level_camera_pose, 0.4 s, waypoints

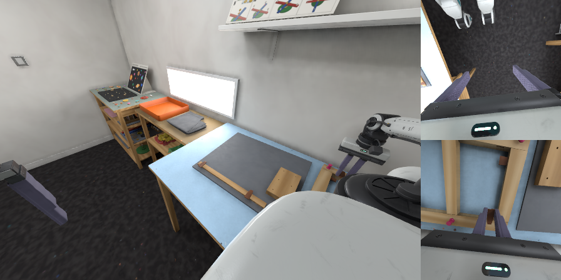R 589 484 422, 0 100 0, -71 0 70, 20. L -331 268 84, 0 100 0, -71 0 -71, 128. Base. Head -45 35. Camera 1355, 0 57 82, 100 0 0
R647621355500600500429500570020 L417567271500600500429500429128 B500500500 E500500

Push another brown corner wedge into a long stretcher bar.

R647622356500600500429500570017
